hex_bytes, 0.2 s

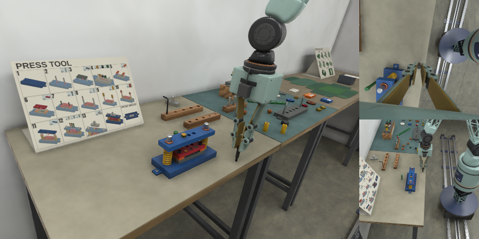R 239 368 659, 0 100 0, 66 0 -75, 13. Base. Camera 1292, 4 42 91, 99 -10 0

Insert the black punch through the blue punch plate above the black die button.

7D27E2712800800800F4B800800800
